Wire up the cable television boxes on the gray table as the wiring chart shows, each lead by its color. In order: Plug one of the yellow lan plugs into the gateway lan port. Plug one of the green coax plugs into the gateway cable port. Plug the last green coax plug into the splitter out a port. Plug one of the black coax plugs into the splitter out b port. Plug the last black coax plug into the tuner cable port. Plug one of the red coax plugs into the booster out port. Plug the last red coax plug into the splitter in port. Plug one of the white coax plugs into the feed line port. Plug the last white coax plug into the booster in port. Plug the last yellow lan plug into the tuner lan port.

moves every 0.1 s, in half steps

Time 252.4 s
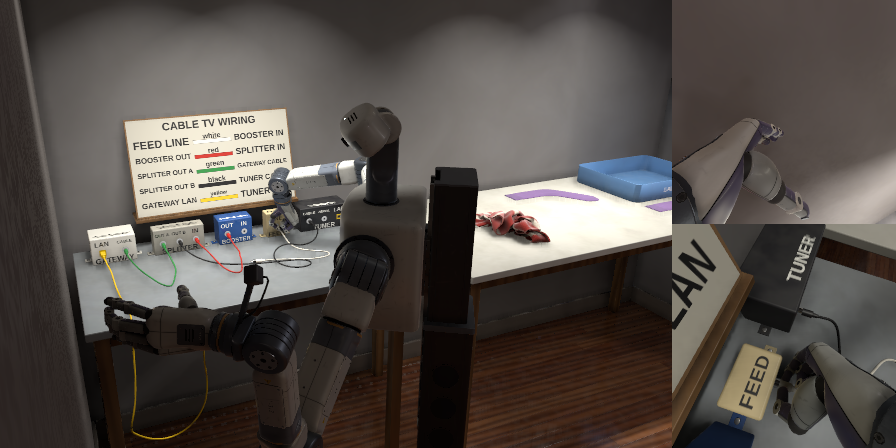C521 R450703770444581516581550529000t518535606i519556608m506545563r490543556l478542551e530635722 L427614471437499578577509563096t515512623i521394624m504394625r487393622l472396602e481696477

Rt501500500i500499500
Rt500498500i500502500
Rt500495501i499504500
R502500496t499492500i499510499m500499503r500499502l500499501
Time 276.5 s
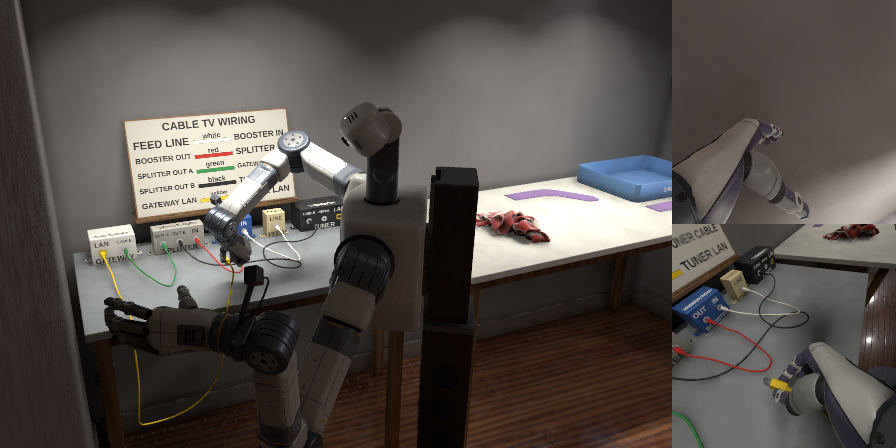C521 R423690679449577538581528552001t515537624i516560625m506544564r490543556l478541552e473613695 L427615470437499578577509563096t515512623i521394624m504394625r487393622l472396602e480696478

R581486592486502524500e636498604
R583490588486502524500e654534603
R586492589485504527500e673560592
R588496588485504527500
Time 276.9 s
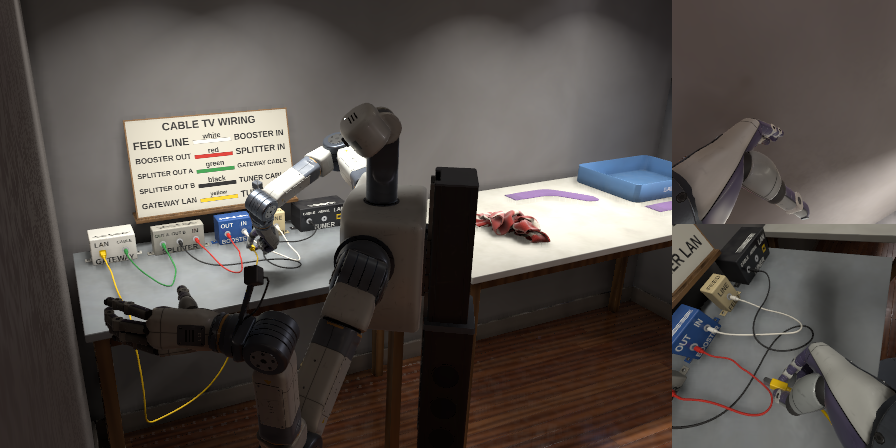C521 R440687697435570531574548547001t515537624i515560625m506544564r489542557l478541552e505618716 L427614470437499578577509563096t515512623i521394624m504394625r487393622l472396602e480696477

R585500583487502526500
R583502577487502526500i501492498
R586504577485504527500t501507498e705606488
R591506582485504527500t501509497i502491497e702600453
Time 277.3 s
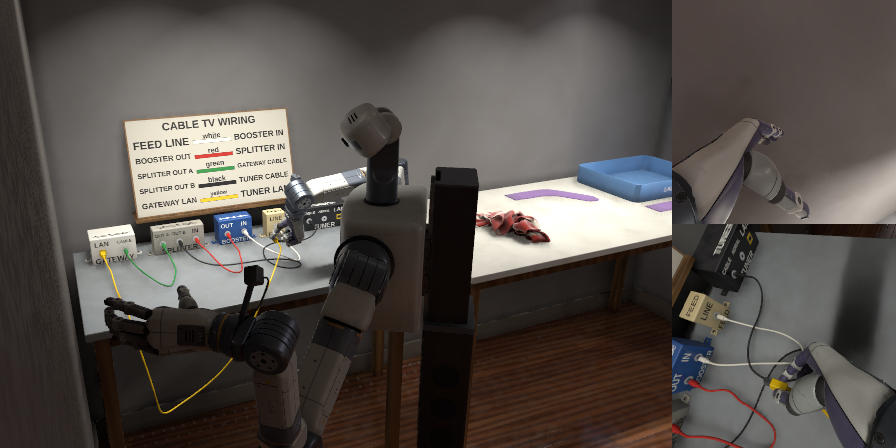C521 R458687713423559525564566540001t516537624i515560626m506544564r489542557l478541553e547638721 L427615470437499578577509563096t515512623i521394624m504394625r487393622l472396602e480696477

R596508586486504529500t501510497i502489497m500500499r500500499l501500499e692586424
R591508582486504529500t501512496i502488496r500501499e666578407
R594512582486504529500t501513496i501487496m500501499l500501499e644566394
R593514581485502530500t502514495i502485495m500501499r500501499e617552391
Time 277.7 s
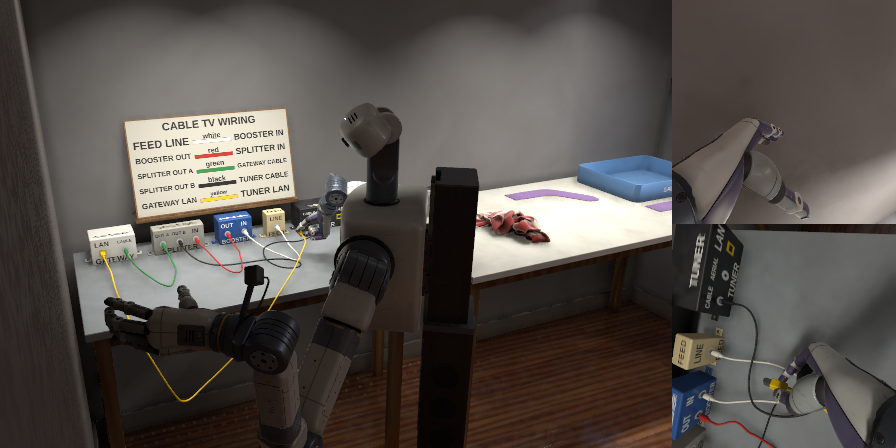C521 R474688728414546522551580532000t515537624i516560625m507545564r490543557l478541552e582654702 L427614470437499578577509563096t515512623i521394624m504394625r487393622l472396602e480696477

R595518581485502530500e589542398
R592518579485502530500e567524415
R588520581485502530500e554482441
R587522584485502530500e541448467
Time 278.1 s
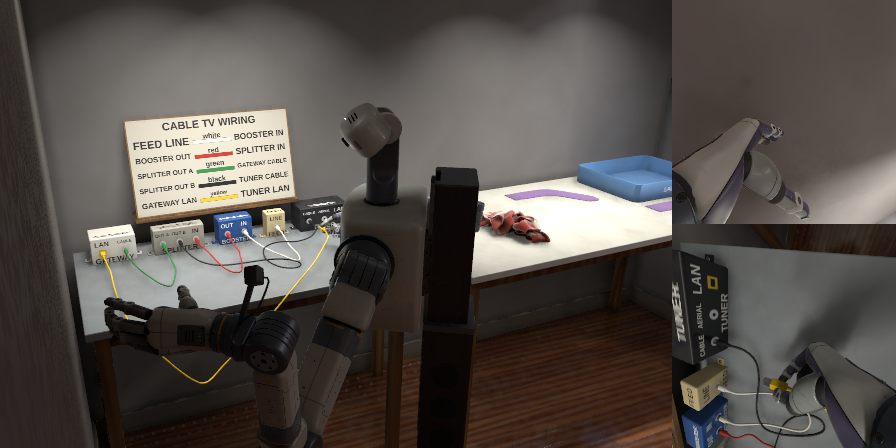C521 R495692747406527519531593520000t516537624i516560626m507545563r490543556l478542551e598658685 L427614470437499578577509563096t515512623i521394624m504394625r487393622l472396602e480696477

R583522588485504527500e521478481
R579526593485504527500
R565528592485502527500
R551528593487502526500
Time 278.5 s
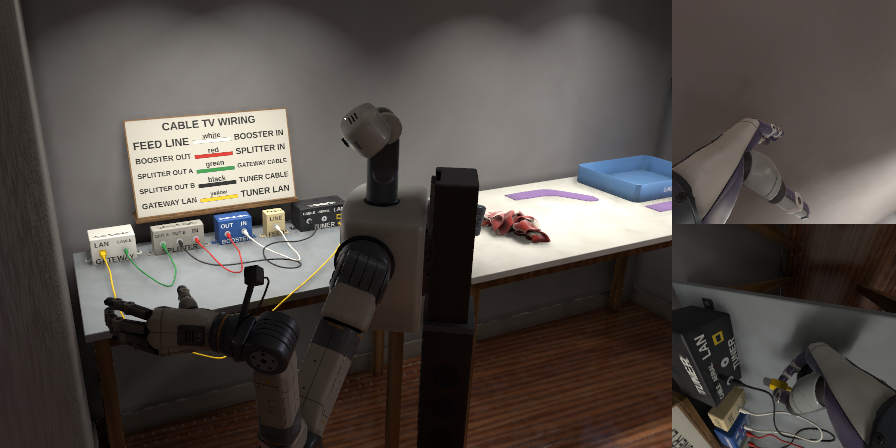C521 R511696766402510519512599509000t516537624i516560626m507545563r490543556l478542551e598660683 L427614470437499578577509563096t515512623i521394624m504394625r487393622l472396602e480696477

R534524587491502521500e451548535
R517520578493502516500e446536543
R505516562494502510500
R498512545496502505500
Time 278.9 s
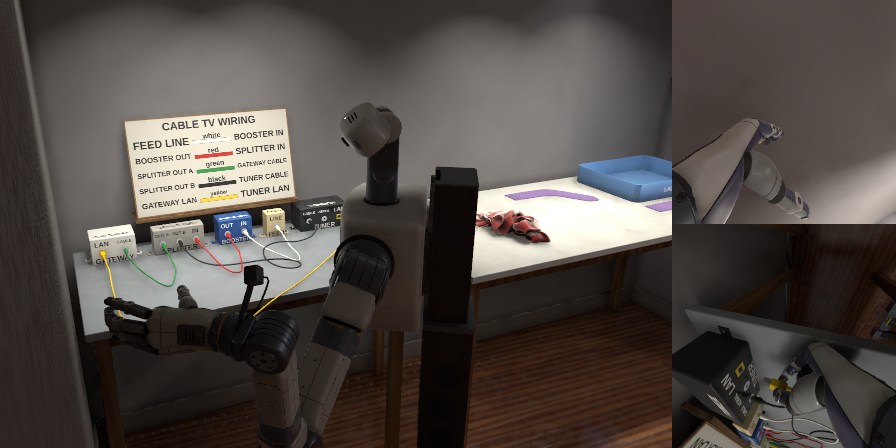C521 R514700780402500519501600504000t516537624i516560626m507545563r490543556l478542551e588667691 L427614470437499578577509563096t515512623i521394624m504394625r487393622l472396602e480696478

R498506524t501509497i502489496l501500499
R499502510500500500500t500505499i501493498l501500500
Rm500499501r500500501
Rt501508498i501492498r500499501l500499501
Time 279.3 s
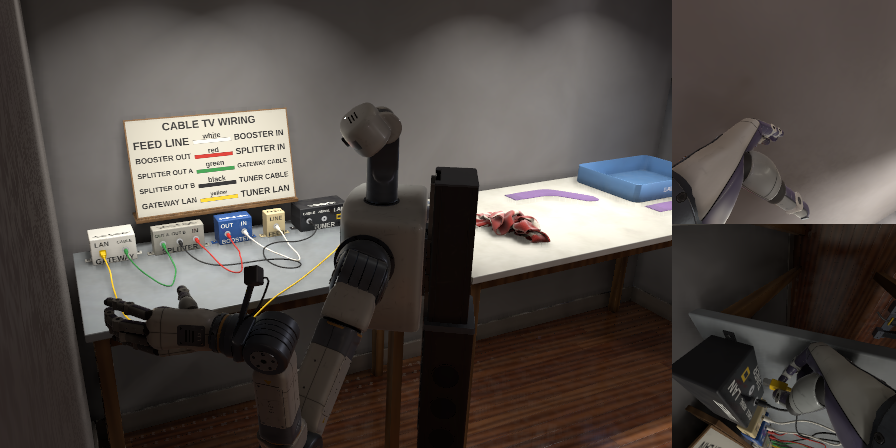C521 R514700784402500519500600504001t515536625i516560626m507545563r490543556l478542551e585667694 L427615470437499578577509563096t515512623i521394624m504394625r487393622l472396602e480696478

Rt502510497i502490497
Rt502511497r500500499
Rt502510497m500501499l500500499
hold
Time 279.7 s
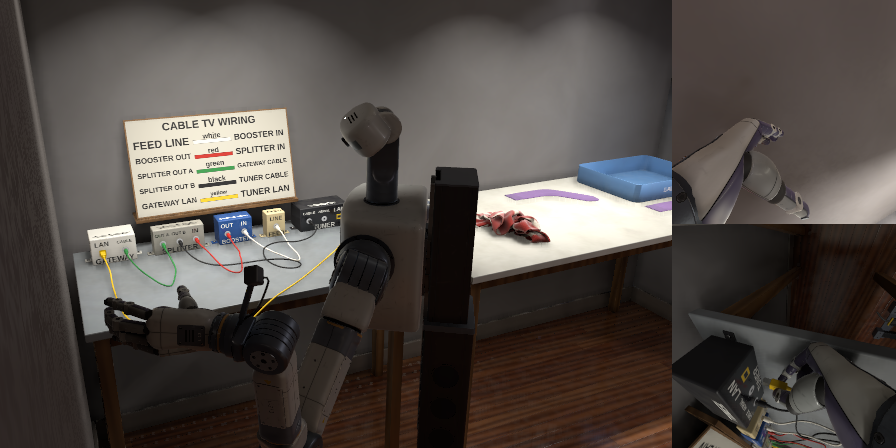C521 R514700784402500519501600504000t516537625i516560626m507545563r490543556l478541551e585667694 L427615470437499578577509563096t515512623i521394624m504394625r487393622l472396602e480696478

Ri501489496
hold
hold
hold
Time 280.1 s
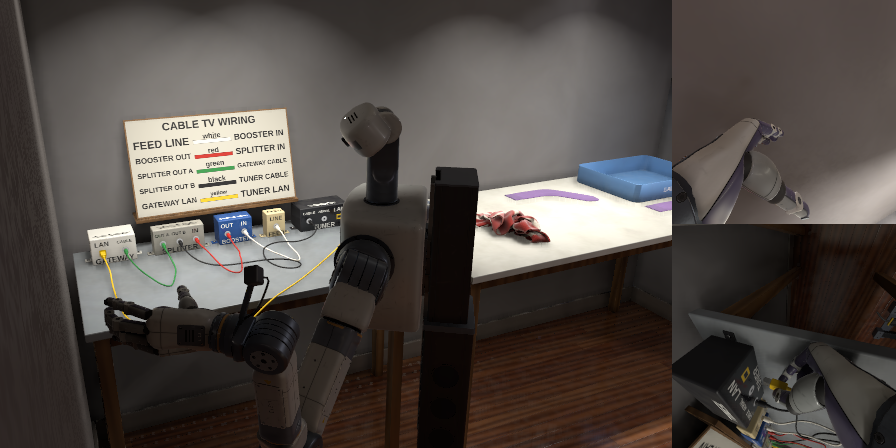C521 R514700784402500519501600504001t516537625i516560625m507545563r490543556l478541551e585667694 L427615470437499578577509563096t515512623i521394624m504394625r487393622l472396602e480696478

hold
hold
hold
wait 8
R495502515498494501500
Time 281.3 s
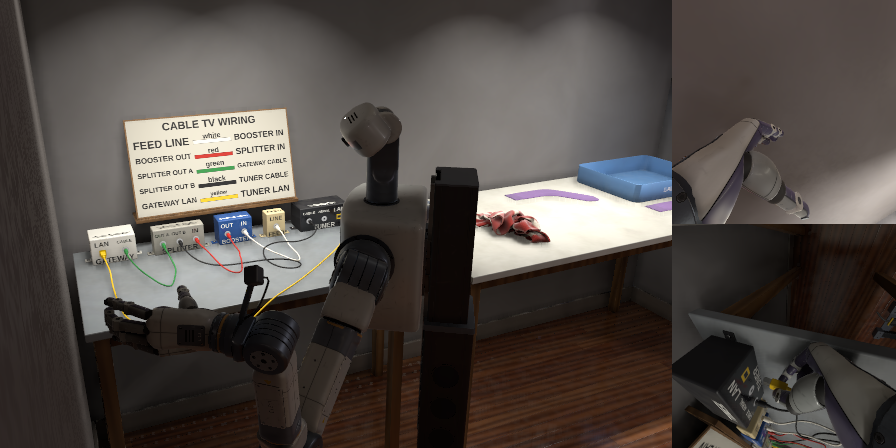C521 R514700784402500519501600504001t516537625i516560625m507545563r490543556l478541551e585667694 L427615470437499578577509563096t515512623i521394624m504394625r487393622l472396602e480696478

R487502530498486504500
R484502537498486504500
R488502532498488504500
R495502519t501512496i502488496
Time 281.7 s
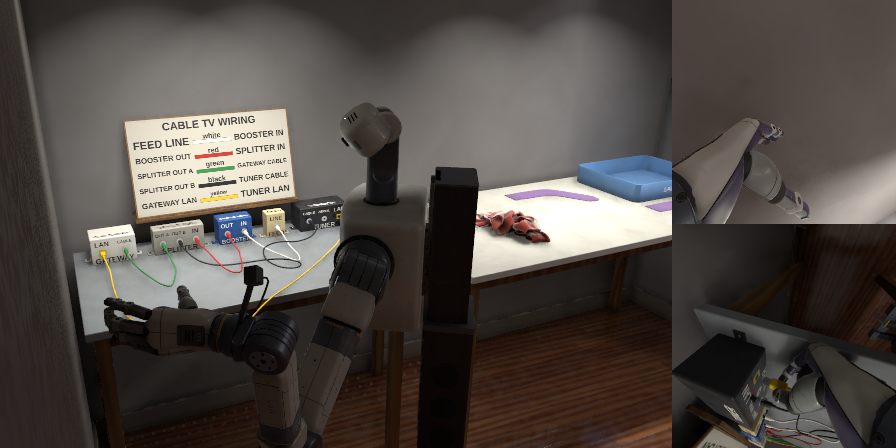C521 R511700789401498510499600502001t516537625i516560625m507545563r490543556l478541551e576665702 L427615470437499578577509563096t515512623i521394624m504394625r487393622l472396602e480696478

R497502511t501514495i502486495
R499502505500500500500
Rt502514495
R499502503
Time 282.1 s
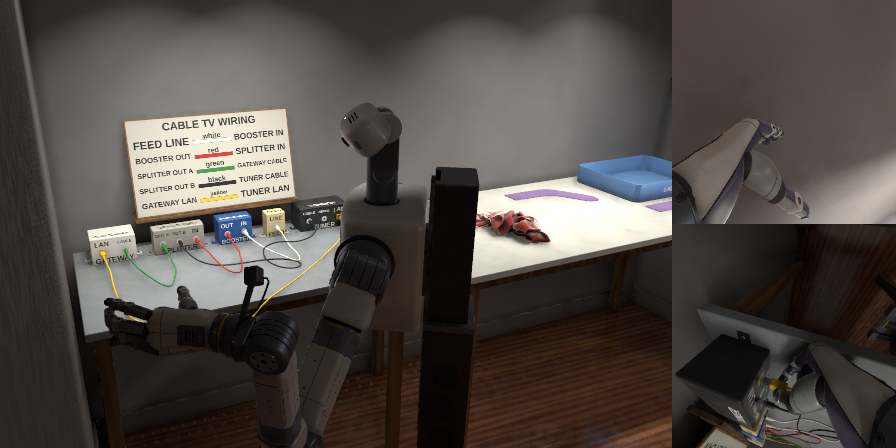C521 R511700791400499509499600501000t516537624i516560625m507545563r490543556l478541551e574665704 L427615470437499578577509563096t515512623i521394624m504394625r487393622l472396602e480696478

Rt502512496i502487496
Rt502514495i503485495
hold
hold
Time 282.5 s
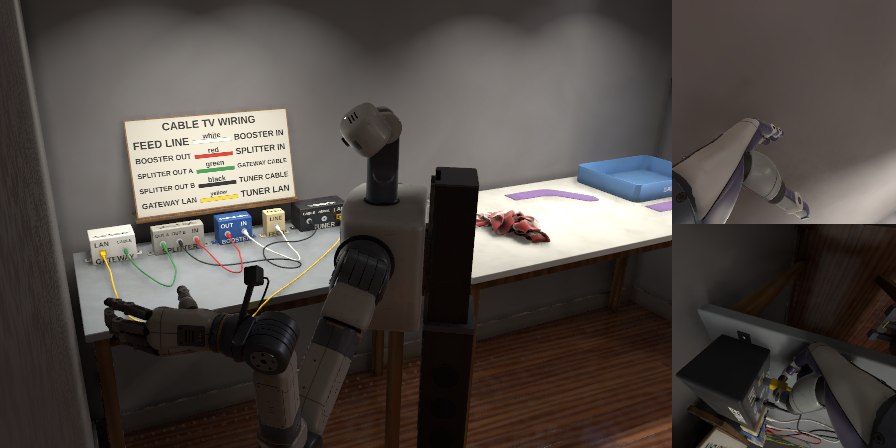C521 R511700791400499510499600501000t516537624i516560626m507545563r490543556l478541551e574665704 L427615470437499578577509563096t515512623i521394624m504394625r487393622l472396602e480696478

hold
hold
hold
hold
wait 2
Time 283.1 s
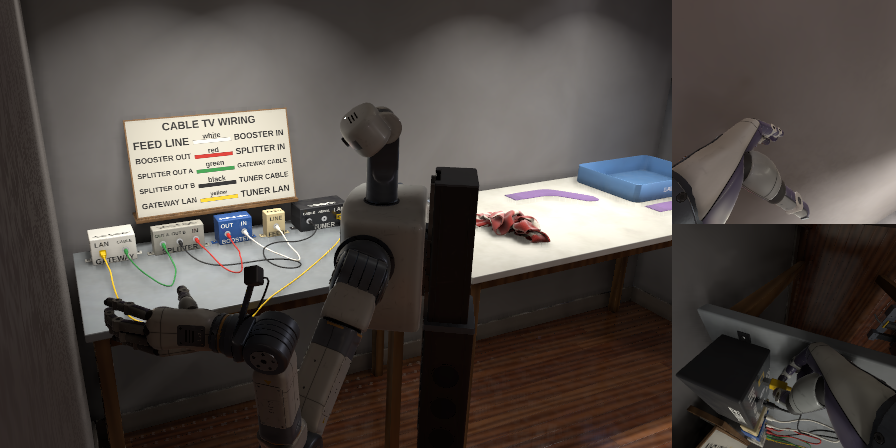C521 R511700791400499510499600501000t516538624i517560626m507545563r490543556l478541551e574665704 L427615470437499578577509563096t515512623i521394624m504394625r487393622l472396602e480696478

R499502503495496499500
R499502503491494496500
Rt502511496i501487496
R498500501t502507498i500491497
